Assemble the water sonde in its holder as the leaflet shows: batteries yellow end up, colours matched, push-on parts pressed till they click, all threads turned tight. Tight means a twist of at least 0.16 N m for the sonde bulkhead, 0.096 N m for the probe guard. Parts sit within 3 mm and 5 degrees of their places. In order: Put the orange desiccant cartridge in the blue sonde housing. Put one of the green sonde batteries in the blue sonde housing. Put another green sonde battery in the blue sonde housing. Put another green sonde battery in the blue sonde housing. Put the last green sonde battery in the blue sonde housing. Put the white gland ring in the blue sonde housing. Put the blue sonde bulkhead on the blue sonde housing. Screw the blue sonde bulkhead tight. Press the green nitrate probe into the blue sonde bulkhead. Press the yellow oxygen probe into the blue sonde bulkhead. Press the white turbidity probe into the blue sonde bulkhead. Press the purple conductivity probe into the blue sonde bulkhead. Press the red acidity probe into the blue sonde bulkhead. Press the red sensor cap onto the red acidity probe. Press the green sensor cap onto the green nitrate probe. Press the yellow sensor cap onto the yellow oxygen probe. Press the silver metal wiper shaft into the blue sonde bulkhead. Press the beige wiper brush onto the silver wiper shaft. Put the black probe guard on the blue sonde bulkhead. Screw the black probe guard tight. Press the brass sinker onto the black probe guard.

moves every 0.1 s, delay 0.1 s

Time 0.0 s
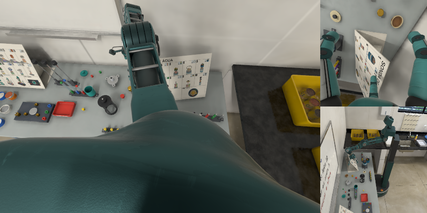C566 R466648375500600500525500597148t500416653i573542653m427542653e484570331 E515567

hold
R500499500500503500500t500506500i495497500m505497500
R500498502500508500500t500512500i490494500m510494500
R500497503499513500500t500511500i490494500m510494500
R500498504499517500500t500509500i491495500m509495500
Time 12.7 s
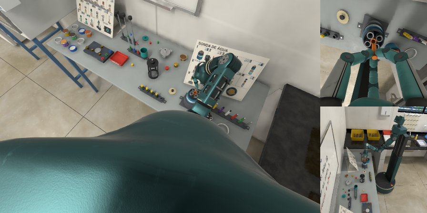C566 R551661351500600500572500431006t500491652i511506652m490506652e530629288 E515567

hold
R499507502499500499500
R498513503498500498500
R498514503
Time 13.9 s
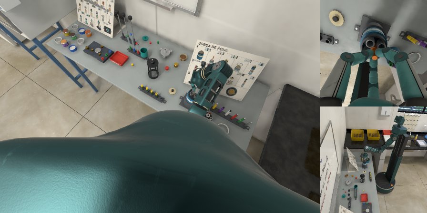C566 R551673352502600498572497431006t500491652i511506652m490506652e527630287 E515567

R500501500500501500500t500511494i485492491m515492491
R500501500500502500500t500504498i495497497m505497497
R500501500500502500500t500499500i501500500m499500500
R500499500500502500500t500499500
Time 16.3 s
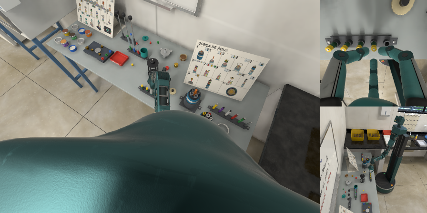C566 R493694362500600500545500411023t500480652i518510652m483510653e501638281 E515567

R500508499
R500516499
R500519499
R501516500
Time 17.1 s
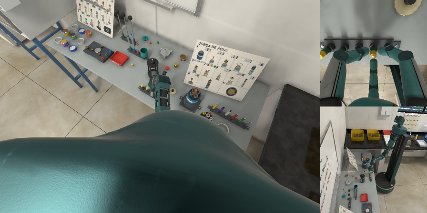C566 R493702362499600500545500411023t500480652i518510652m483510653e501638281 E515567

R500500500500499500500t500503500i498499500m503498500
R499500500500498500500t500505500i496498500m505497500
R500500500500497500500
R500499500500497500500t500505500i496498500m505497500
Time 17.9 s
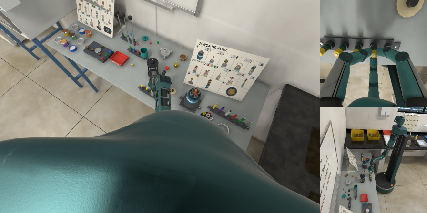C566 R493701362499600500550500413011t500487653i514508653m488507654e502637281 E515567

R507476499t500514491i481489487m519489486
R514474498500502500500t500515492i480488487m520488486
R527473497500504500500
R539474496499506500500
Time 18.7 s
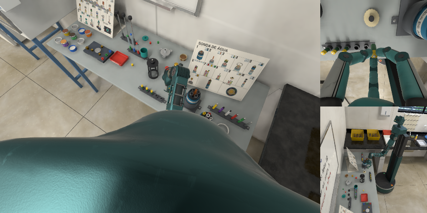C566 R516681360499600501539501408008t500489652i512507652m490506652e508638280 E515567

R546476496499507500500
R546476495500507500500
R545476496500506499500
R543477496499506499500
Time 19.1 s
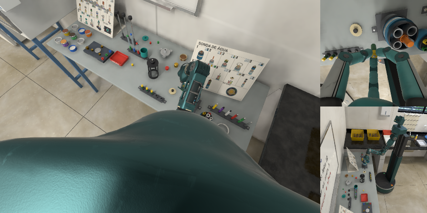C566 R535671358499600501530501405008t500489652i512507652m490506652e516635283 E515567

R537479496499506500500
R528484497500504500500
R516491499500502500500
hold
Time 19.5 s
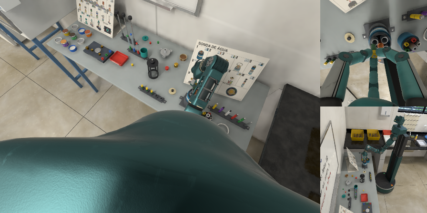C566 R550663356499600501523501403008t500489652i512507652m490506652e523632286 E515567

R500500500
R499500500500500499500
hold
hold
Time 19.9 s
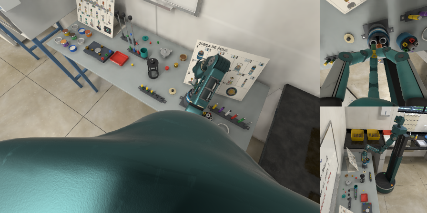C566 R550662356500600500523500403008t500489652i512507652m490506652e524631287 E515567

R499502501498500498500
R498505501496500497500
R498506501
R499508501499500499500
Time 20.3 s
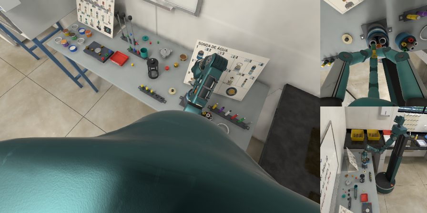C566 R550664356502600497523496403008t500489652i512507652m490506652e523631288 E515567

R500510500
R500511499
R500513500
R500515500
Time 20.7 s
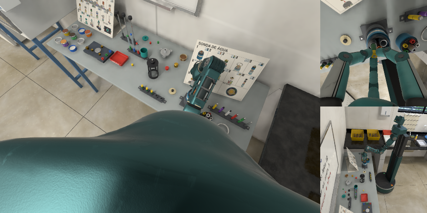C566 R550668357503600496523496403008t500489652i512507652m490506652e523632287 E515567

R500515500
R500514500
R500509500
hold
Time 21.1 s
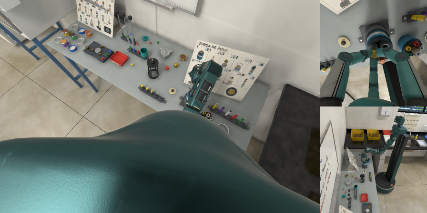C566 R550674356503600496523496403008t500489652i512507652m490506652e522633285 E515567

Ri480488487m520490487
Rm520490487
Rt500510495i485491491m515492491
R500500500500499500500t500503498i495497497m505497497
R500500500500498500500t500499500i501500500m499500500
R500500500500498500500t500499500
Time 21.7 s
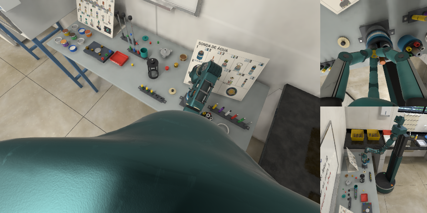C566 R550675357503600496523496403009t500488652i513507652m489506652e522633285 E515567

R500499500500498500500t500498500i501501500m499501500
R500490500500498500500t500498500i502501500m498501500
R499482501t500495500i504502500m495503500
R492485502501500501500
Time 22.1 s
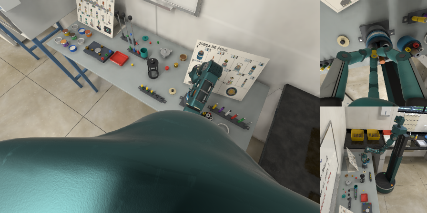C566 R549673356503600497526496404014t500485652i515508652m487507653e522633286 E515567

R482495503t500496500i502501500
R467507504501499502500
R456515507502499502500
R449521508502499502500
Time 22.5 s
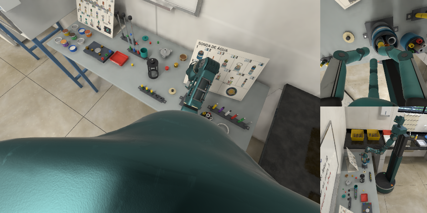C566 R542670358501600498527498404022t500481652i518510652m483510653e519633286 E515567

R448521509501499501500
R449522508
R450522508500499500500
R449521509501498500500
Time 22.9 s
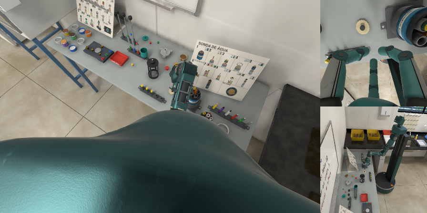C566 R521679361500600499528499404023t500480652i518510652m483510653e510636283 E515567

R448521509
R449521508
R451520508500499501500
R457517507
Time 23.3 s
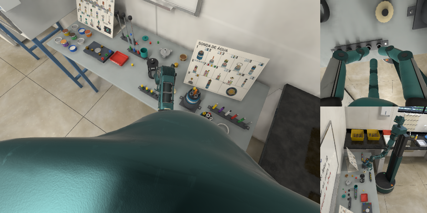C566 R499688365500600500530500405023t500480652i518510652m483510653e502637283 E515567

R467513506501499500500
R481507503
R493502501
R500500500
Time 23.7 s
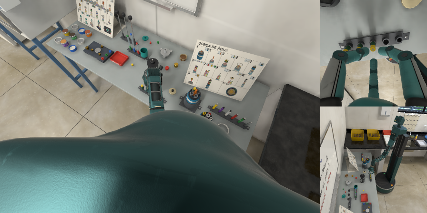C566 R484694367500600500531500405023t500480652i518510652m483510653e497635285 E515567

hold
hold
hold
R499508500
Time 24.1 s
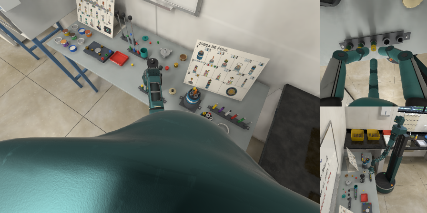C566 R484694368500600500531500405023t500480652i518510652m483510653e497635285 E515567

R500516499
R500519499
R501516500
R500509500
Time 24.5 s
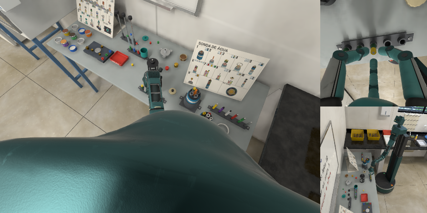C566 R484700367500600500531500405023t500480652i518510652m483510653e497635285 E515567

R500503500
hold
hold
R500500500500499500500t500502501i498499500m503498500
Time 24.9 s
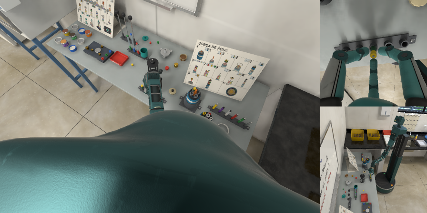C566 R484702367500600500531500405023t500480652i518510652m483510653e497635286 E515567

R500500500500498500500t500504501i496497500m505497500
R500500501500497500500t500504500
R500500501500497500500t500506500i495497500m505497500
R500500500500497500500t500506500i495497500m505497500
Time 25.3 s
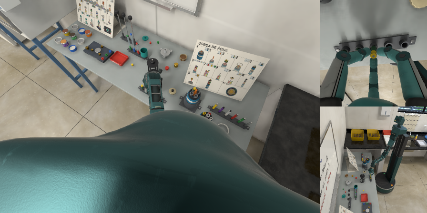C566 R484702368500600500534500406015t500484653i514508653m487507653e497635286 E515567

R501498500i495497500m505497500
R501490499500499500500t500504498i495497497m506496496
R501482499t500509494i487493492m514492491
R507477498500498500500t500515490i480489486m520488485
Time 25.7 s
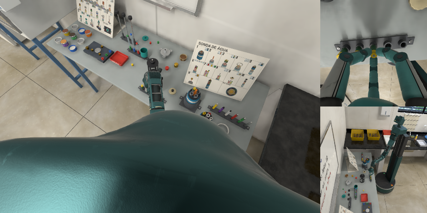C566 R484699367500600500537500407010t500487653i512507653m489506654e498635286 E515567

R515475495500497500500t500516490i480488486m521488485
R527474490499494501500t500515492m520489486
R538475486499492500500
R544476485500491500500i481489487
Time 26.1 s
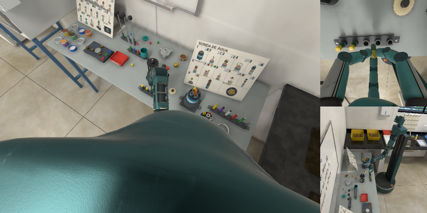C566 R493689364500600500542500409008t500488652i511507652m490506652e501637283 E515567

R546478484499490500500
R546479483499490500500
R545479483499490500500
R545480483499491500500
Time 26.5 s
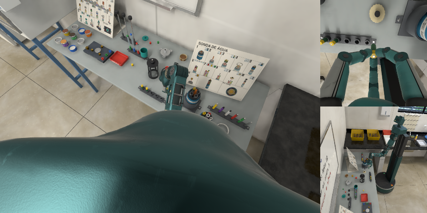C566 R512679357500600500555501416008t500488652i511506652m490506652e507638280 E515567

R546479483500491500500
R546479484500490500500
R547479485499490499500
R547480487499491499500
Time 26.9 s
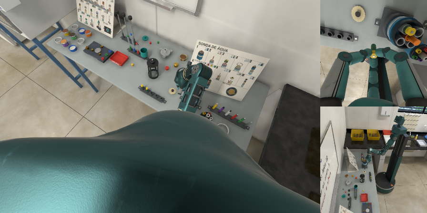C566 R531670350499600501566501425008t500488652i511506652m490506652e516637280 E515567

R546482489499491500500
R540486493499492500500
R532489497499494500500
R518494499499497500500
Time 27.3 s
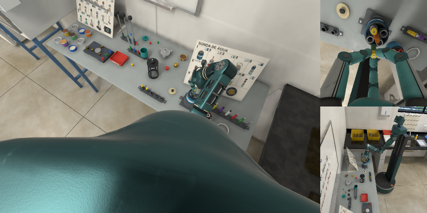C566 R549663346500600500575500434008t500488652i511506652m490506652e526632284 E515567

hold
hold
hold
hold
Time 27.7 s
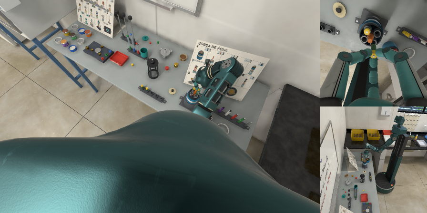C566 R552662346500600500576500435008t500488652i511506652m490506652e530630286 E515567

R499503500500499499500
R499506500500500498500
R499507500
R500508500
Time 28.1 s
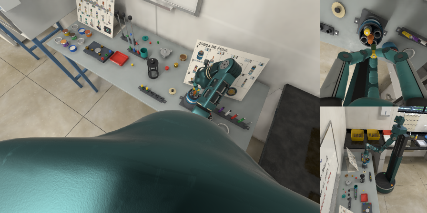C566 R552664346501600500576499435008t500488652i511506652m490506652e529630285 E515567

R500510500
R500511500
R500513500
R500515500
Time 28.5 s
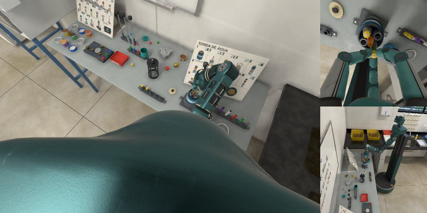C566 R552668346501600499576499435008t500488652i511506652m490506652e528631284 E515567

R500515500
R500514500
R500509500
hold
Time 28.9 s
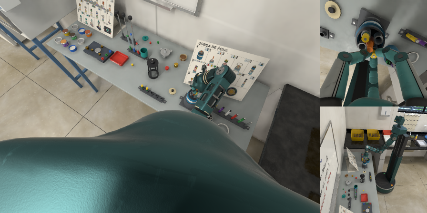C566 R552675346501600499576499435008t500488652i511506652m490506652e527632283 E515567

hold
Rt500511494i485491491m515491490
R500500500501502500500t500504498i495497497m505497497
R500500500501503500500t500499500i501500500m499500500
R500499500500503500500t500499500
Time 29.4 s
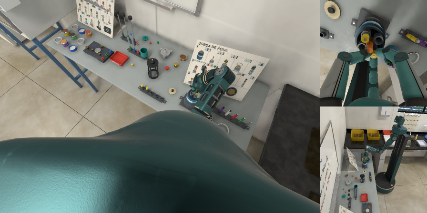C566 R552675346501600500575499434009t500487652i512507652m489506652e527633283 E515567

R500491500t500498500i501501500m499501500
R499483501t500498500i502501500m498501500
R495481502500501500500t500497499i503502499m497501499
R488485503t500498500
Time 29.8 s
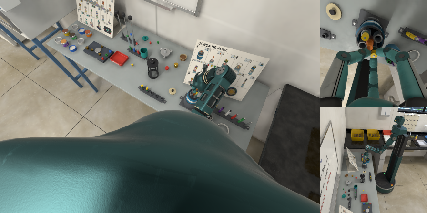C566 R552671346501600500574499432014t500485652i514508652m487507653e527632283 E515567

R475494506500503500500i501501500m497502500
R462503510500505501500t500499501
R454509514500506501500i500500501
R452512515500506501500t500499500
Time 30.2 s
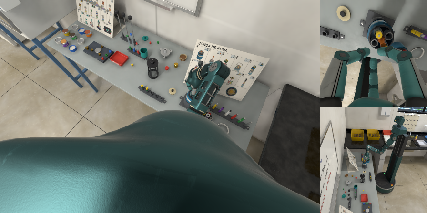C566 R542668349501600500570499429019t500482652i516509652m485509652e522634283 E515567

R452514515501506500500
R453516515501506500500
R454517516500506500500
R455518517500507501500
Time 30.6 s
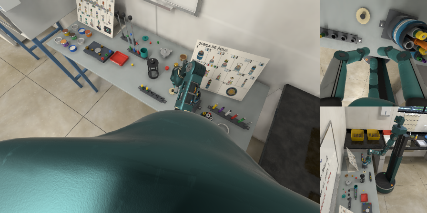C566 R522674355501600500564500423020t500482652i516509653m484509652e513636282 E515567

R455519517501507501500
R455520517501506500500
R455521518501506500500
R455521518501506500500
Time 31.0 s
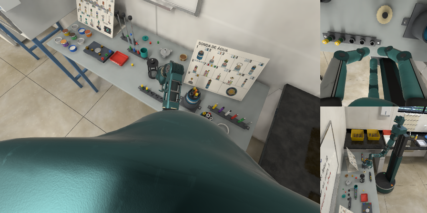C566 R502682362500600499556499417020t500481652i516509653m484509652e505636284 E515567

R456520517501506500500
R457519517501506500500
R463516515501505501500
R472512511501504501500
